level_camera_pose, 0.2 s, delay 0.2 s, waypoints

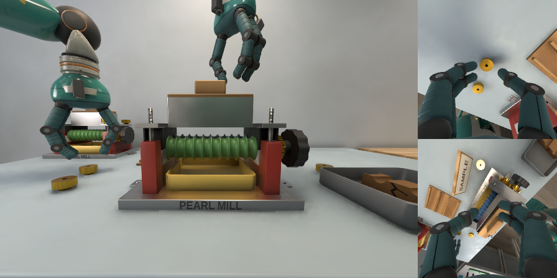R 44 -96 285, -1 100 -2, 57 -1 -82, 34, tips 0 -24 143, 12 27 146, -12 27 145. L -257 52 293, 0 100 0, 85 0 53, 36, tips 0 27 145, 12 -26 146, -12 -26 146. Base. Head 1 6. Camera 106, 0 10 99, 100 0 0
R511476321499600498557499418034t500500500i500500500m500500500 L436513323500600500585500553036t500500500i500500500m500500500 B500500500 E500500

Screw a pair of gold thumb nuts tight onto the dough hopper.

R517480328499600499579500439034t500495502i500501501m500501501 Lm500501500 E499500
